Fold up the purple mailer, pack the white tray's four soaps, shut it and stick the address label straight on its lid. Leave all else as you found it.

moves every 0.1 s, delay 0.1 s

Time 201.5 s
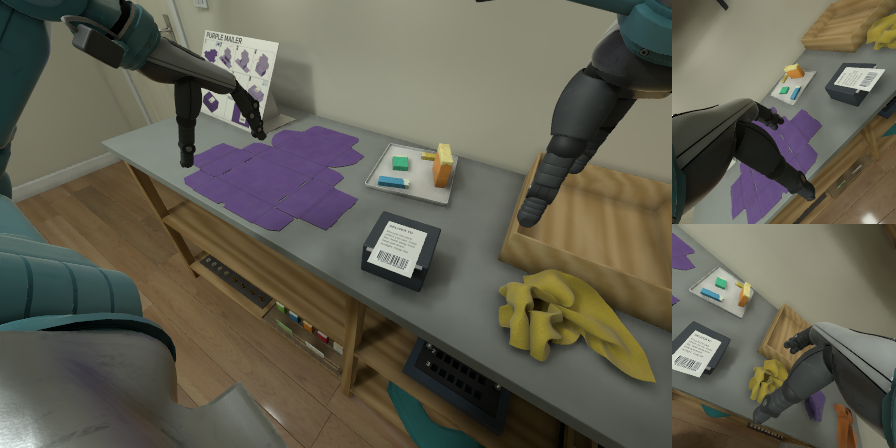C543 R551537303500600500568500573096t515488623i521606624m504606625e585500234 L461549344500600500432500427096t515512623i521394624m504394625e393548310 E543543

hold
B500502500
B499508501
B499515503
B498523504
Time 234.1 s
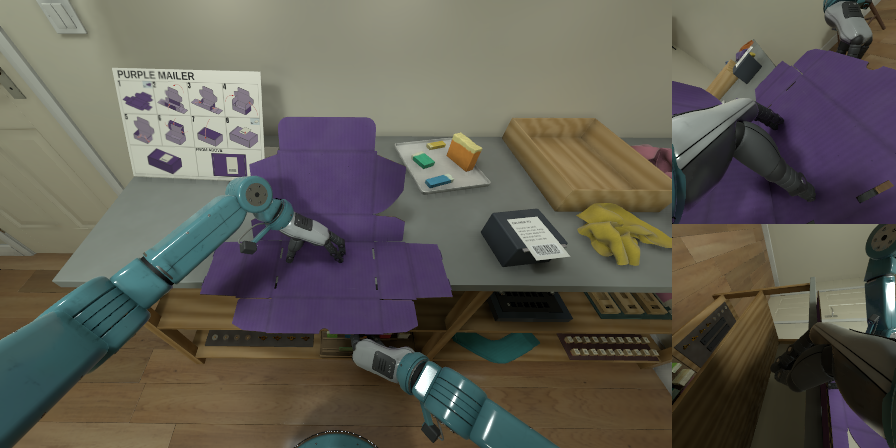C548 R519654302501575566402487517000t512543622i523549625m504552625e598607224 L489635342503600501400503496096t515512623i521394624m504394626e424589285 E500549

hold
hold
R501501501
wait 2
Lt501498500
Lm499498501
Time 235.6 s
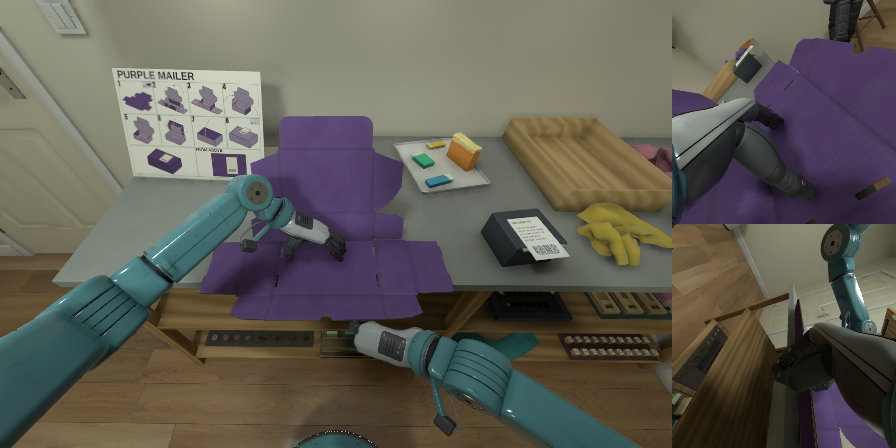C548 R517636300487586550405475519000t512543622i523548625m505551625e606603234 L489634342502600502400502496096t516511622i521394624m502392625e424589286 E500549

R502476519485504512500i501503501e505493522
R502479523485504512500 Lt500496501m503504501
R502481526485505511500
R502485532486505509500 Lm504505501
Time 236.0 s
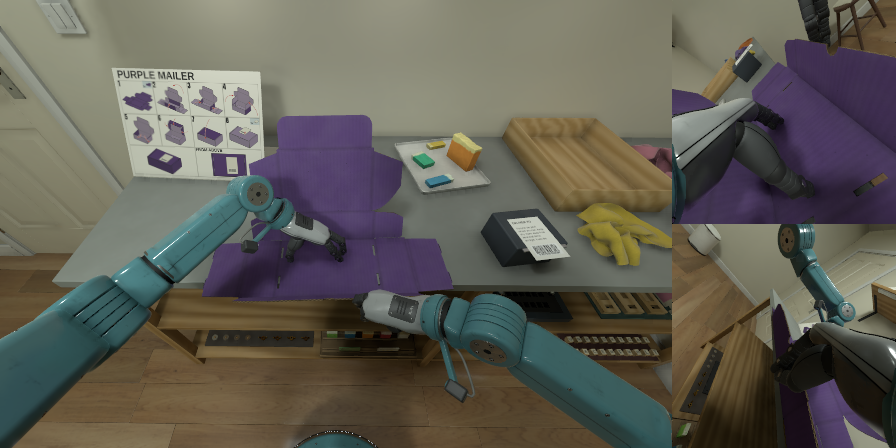C548 R517627305475592531411465530000t512543622i523548625m505551625e608599243 L489635342502600502400502496096t516510623i521394624m502390625e424589285 E500549

R501491538488504507500t500500499 Lm503505501
R501502545493502504500 Lm504506501
R502512546 Lt501497501
R502511532 Lm503506502
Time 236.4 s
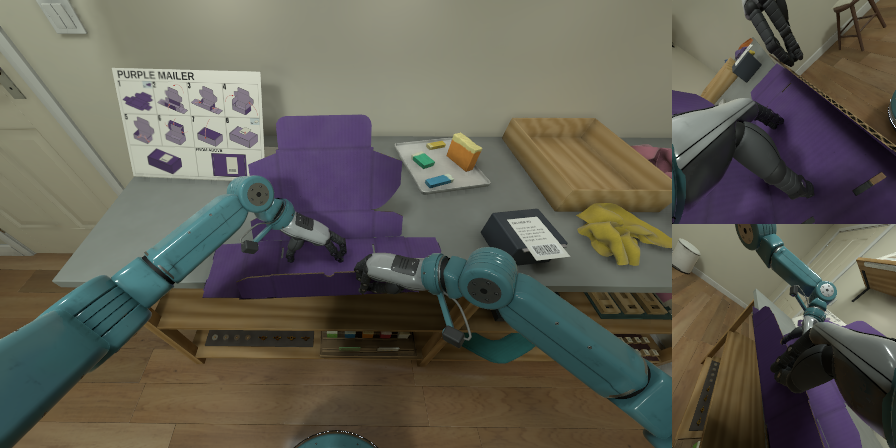C548 R516623319467593517416463540000t512543622i523549625m505551625e606597255 L490635342502600502400502496096t515510623i521394624m504391625e424589285 E500549

R501506515500501500500t500501500m499500500 Lm502506502
Ri500501500 Lm501505502
hold
Lm501505501
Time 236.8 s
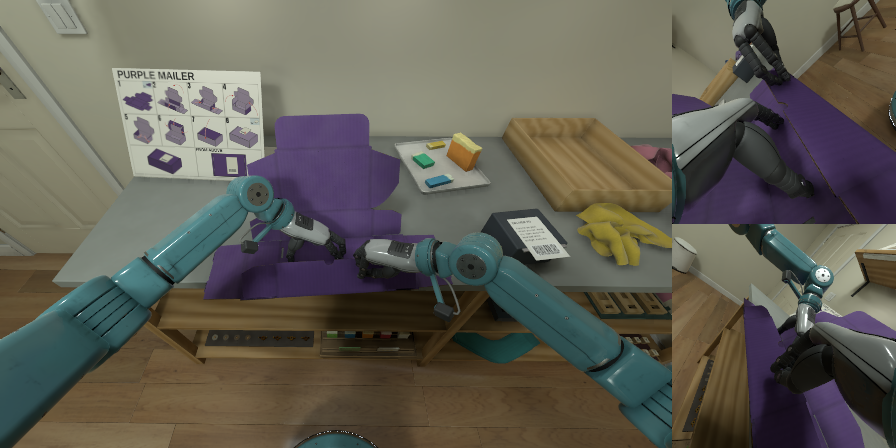C548 R517626327466593517416462540000t512542622i523548625m504550624e603597260 L490635342502600502400502496096t515510623i521394624m505393625e424589286 E500549

Lt502497501
Lm500505501
hold
Lm500505501
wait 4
Rt501501500 Lm500506501
Lt503497500
hold
Lt503497501
hold
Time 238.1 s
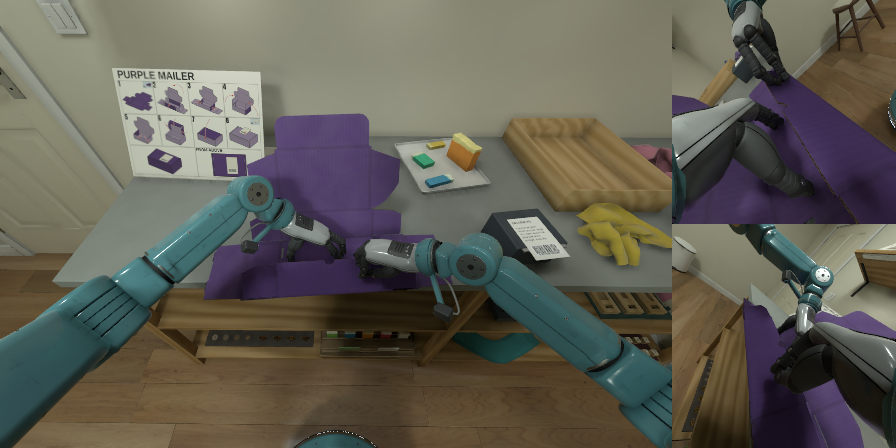C548 R517626327466593517417462540000t512542622i522547625m504550624e603597260 L490635342502600502400502497096t516509623i521394624m504393625e424589286 E500549

Lm501506502
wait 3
Lm501505501
hold
Lt502498500
R501498495
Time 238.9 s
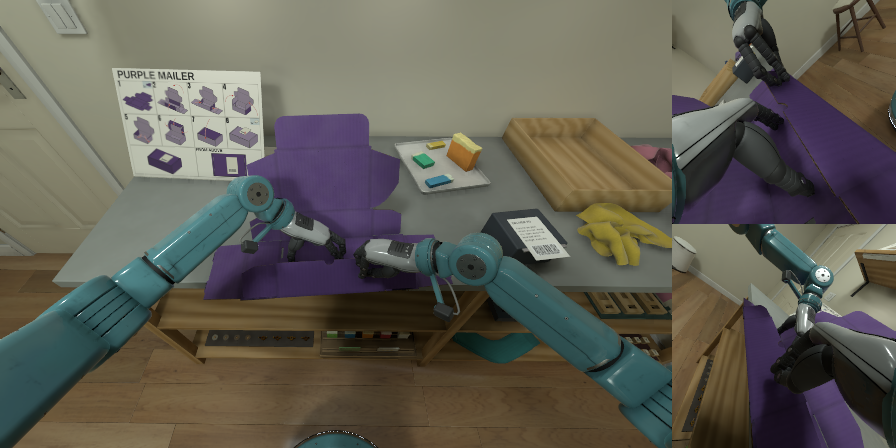C548 R517626327466593517417462540000t512542622i522547625m504550624e603597260 L490635342502600502400503496096t516509623i521394624m504394626e424589286 E500549

R501491478
R501490461 L495500496498497502500
R500499453 L489482491498491502500
R504508456499500499500 L485468487500486501500t500501501
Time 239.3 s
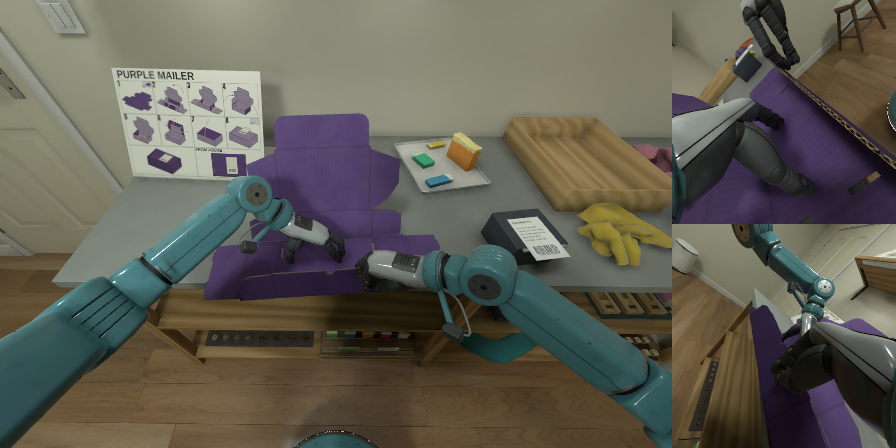C549 R517623315467593517417463540000t512542622i522547625m504551625e606597254 L488634340501600500400501494096t517508623i521394624m505396626e423589285 E500549

R516512467497498497500 L487467484501483500500t498503500m499498499
R530511481495496494500m501499500 L492475483500482499500t498503500m499496499
R542508493493495491500 L495480484499481499500t498503499m499496499
R548505498492495489500e526469503 L496483484500481499500
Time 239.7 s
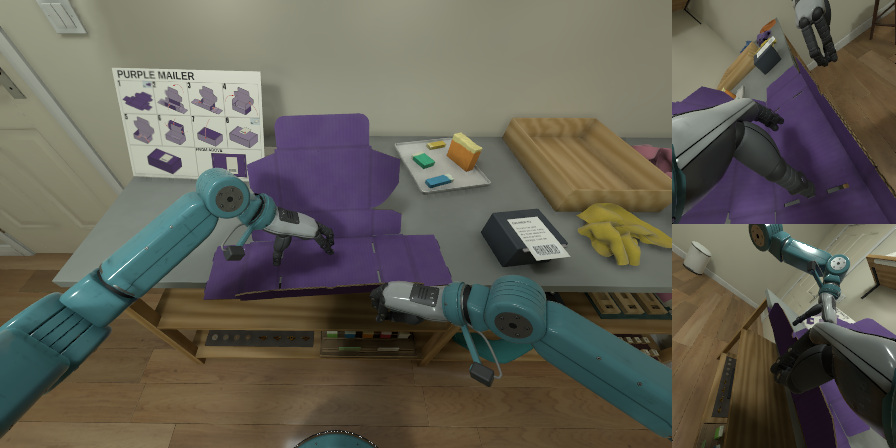C549 R526627303472595512413470539000t512542622i522547625m504551625e615593245 L484621334502600501405502469096t516510623i521394624m504396626e413590279 E500549

R550503500492494489500e522470503 L497484485500482499500
R549503501491494489500 L498485485500482499500m500499500
R549503502491494489500 L499487485500482500500
R542503501493495491500 L499490486500482500500
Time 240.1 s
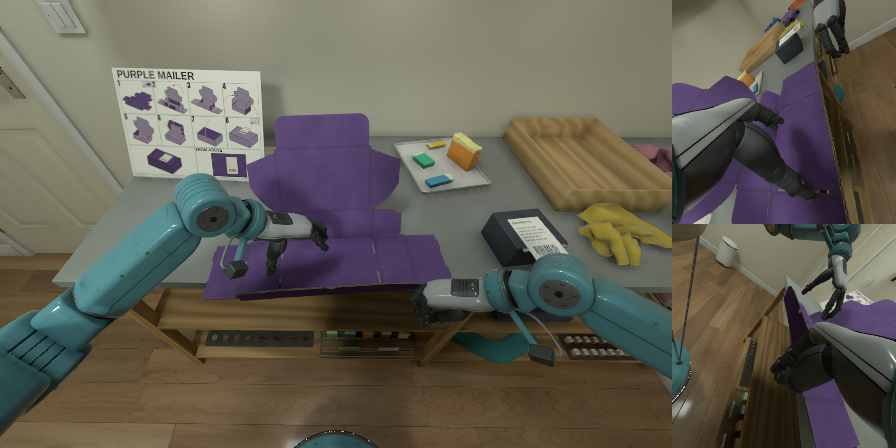C549 R547629303487599499407488534000t512542622i522547625m504551626e625580246 L483614328502600502417503445096t515512623i521394624m504394625e408592274 E500549

R523501500496497495500 L500493486500481499500e499505493
R507500500 L500495486500481499500
L500497487500482500500
L501498488501482500500
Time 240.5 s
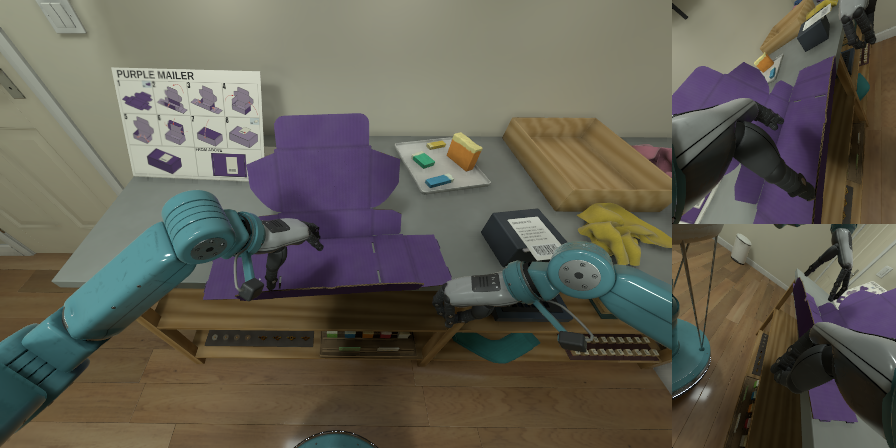C549 R556629303493600493405496531000t512542622i522547625m504551626e628575246 L483611322503600503435504424096t515512623i521394624m504394625e407594271 E500549

L502498488501482500500
L503498489501482500500
L503498489501481499500
L503499491500481499500
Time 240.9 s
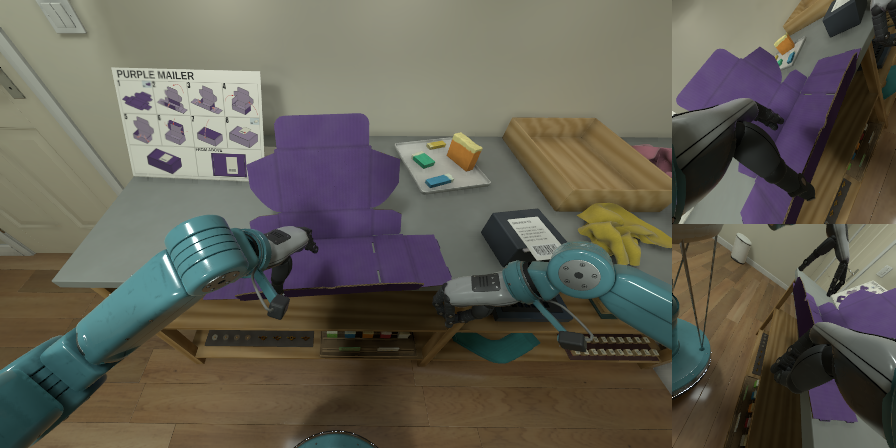C549 R556629303494600493405496531000t512542622i522547625m504551626e628575246 L483611317502600505457506410096t515512623i521394624m504394625e412599268 E500549

L503503492499483500500
L503513496498485501500
L504529502495489502500
L504541507492492502500
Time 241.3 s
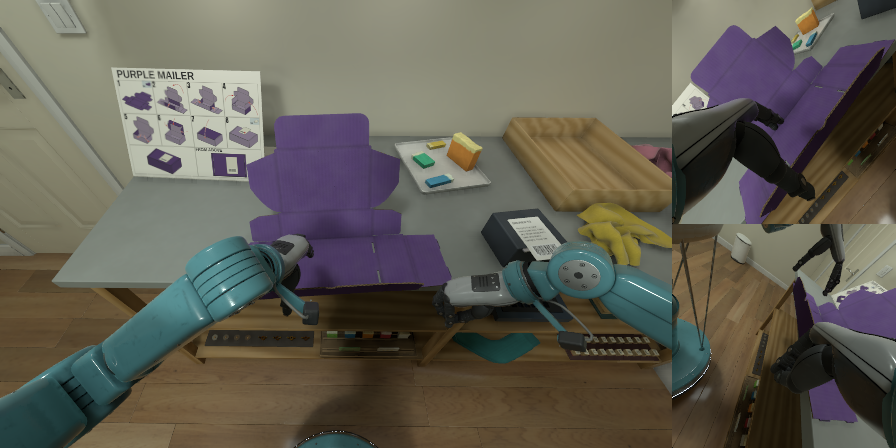C549 R556629303494600493405496531000t512542622i522547625m504551626e628575246 L484614315501600504480504402096t515512623i521394624m504394625e419603267 E500549

L503544508492493502500
L503540507493495501500
L502531506494497500500
L500520504495499500500
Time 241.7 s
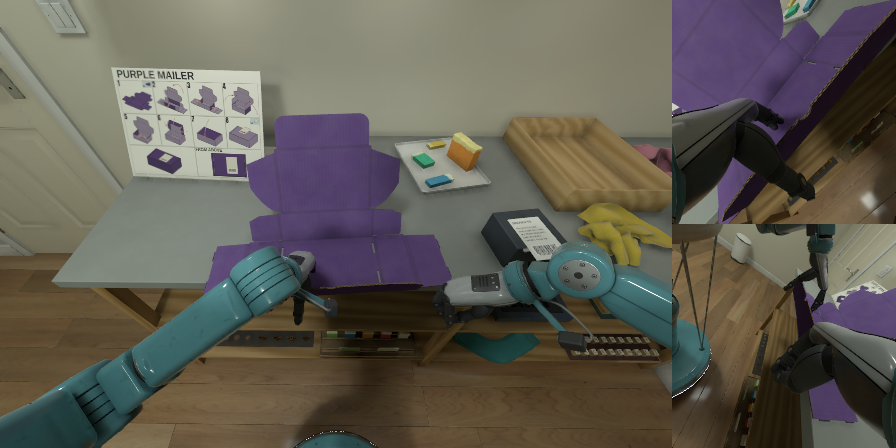C549 R556629303494600493405496531000t512542622i523547625m504551626e628575246 L486631317499600492489492401096t515512623i521394624m504394625e423606263 E500549

L500509502497500500500
hold
L499507499
Lm501497501
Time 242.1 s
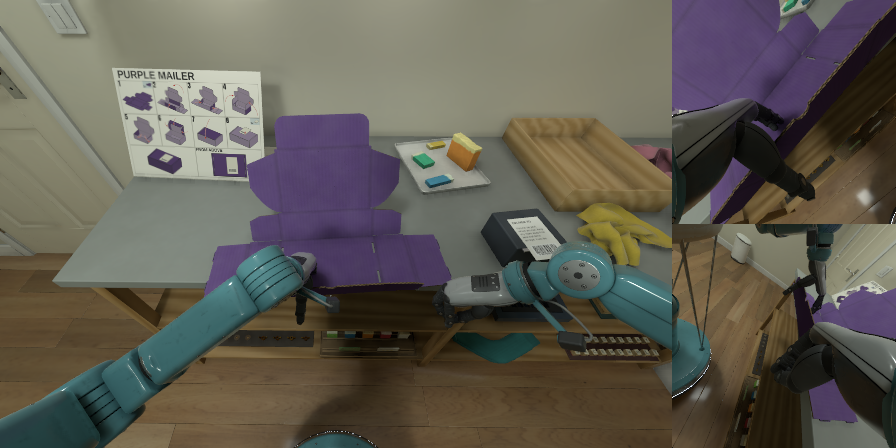C548 R556629303494600493405496531000t512542622i523547625m504551626e628575247 L486633319499600491489491401096t515512623i521394624m504396625e424606263 E500549

Lm501496501
hold
Lm500495501
Rt500499499i501503501
Rt505505497i502508502m499500500 Lm500494500
Rt525512494i505533505m499515505
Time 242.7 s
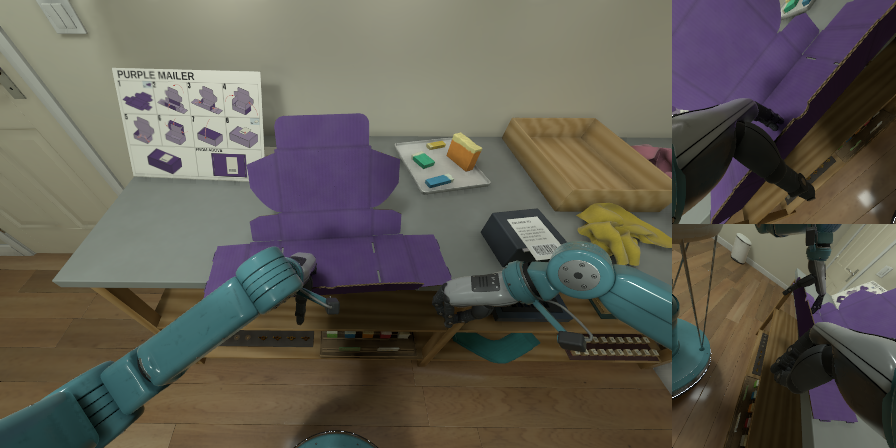C548 R556629303494600493405496531000t512541622i523548625m504551625e628575247 L486633319499600492489492401096t515512623i521394624m504396625e424606263 E500549

Rt542525484i508564496m499551506 Lm501494500
Rt543537470i505583476m500587488 Lm501493500
Rt523544461i504566468m501579477
Rt504538465i498536475
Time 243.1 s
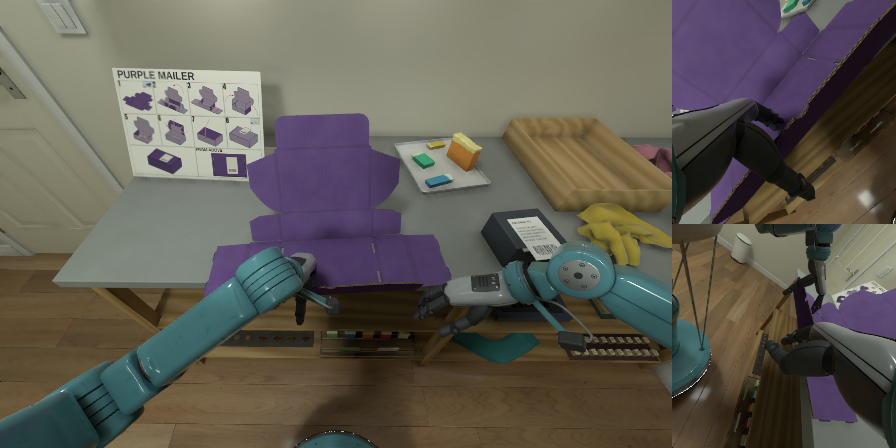C548 R556629303494600493405496531034t557570602i530621617m503617628e628575247 L486633318499600492489492401096t515512623i521394624m504395625e424606263 E500549

Rt497523477i497508493m501518486 Lm500492500
Rt499510489i497499501m501506494
Rt498499504i499492508m500473515
Rt495489514i501482514m500417511 Lm501491499
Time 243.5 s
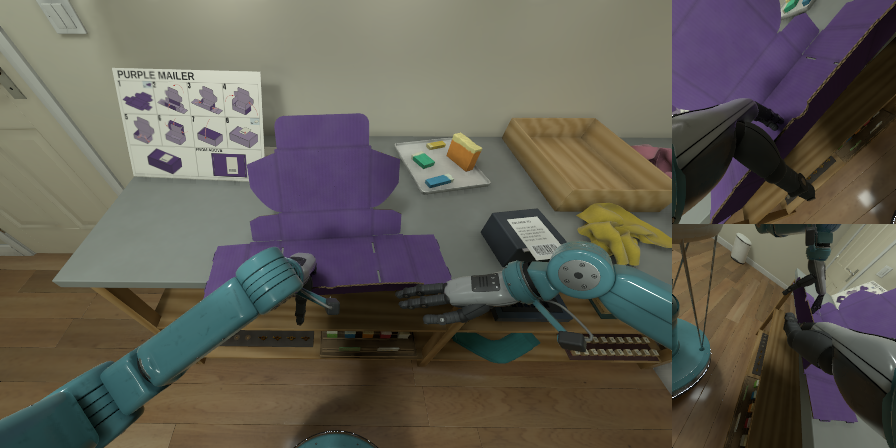C548 R556629303494600493405496531028t558600573i528638603m504648608e628575247 L486633318499600492489492401096t515512623i521394624m504395626e424606263 E500549

Rt485482518i502481513m501395472
Rt478481514i502481511m501423444
Rt482487509i501489505
Rt488497501i500495501 Lm500491499
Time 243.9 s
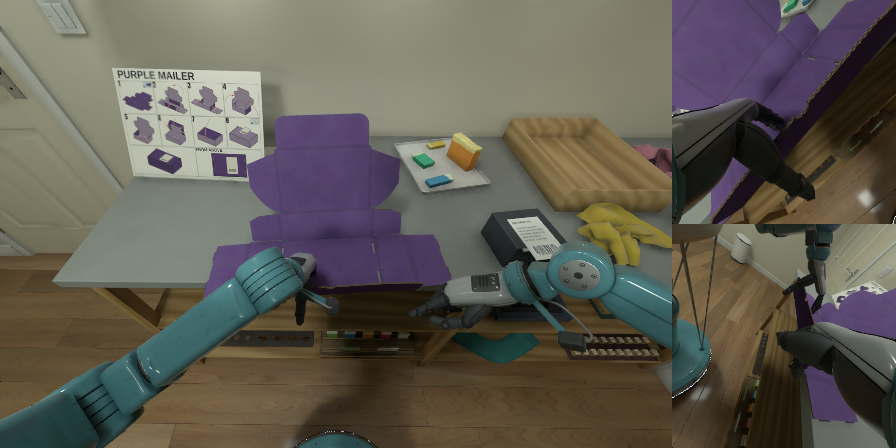C548 R556629303494600493405496531000t540582593i529613621m505540580e628575247 L486633318499600492489492401096t515512623i521394624m504395625e424606263 E500549

Rt496498501i500499499m500500493
Ri500501499m500501494 Lm500490499
Ri500503498
hold
